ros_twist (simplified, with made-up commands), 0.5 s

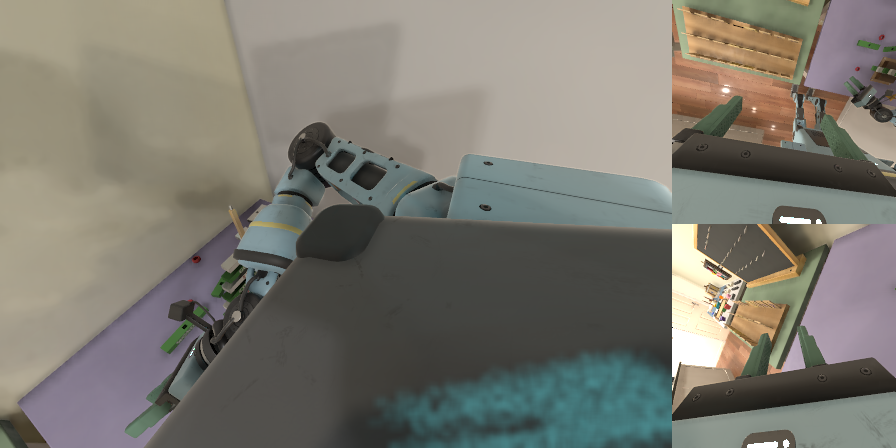R 386 19 185, 46 78 -42, 55 -62 -55, 38. L 372 344 609, 0 0 -100, 0 -100 0, 110. Base. Head -63 45. Camera 116 -73 622, 32 -63 -71, -89 -46 0

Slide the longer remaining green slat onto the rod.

right_twist: {linear: {x: 0.115, y: -0.037, z: -0.129}, angular: {x: -0.25, y: 0.61, z: -1.23}}
right_gripper: {position: 0.038}
left_twist: {linear: {x: 0.000, y: 0.000, z: 0.000}, angular: {x: 0.00, y: 0.00, z: 0.00}}
left_gripper: {position: 0.110}
cmd_vel: {linear: {x: 0.000, y: 0.000}, angular: {z: 0.000}}
head: {pan: 0.00, tilt: 0.00}
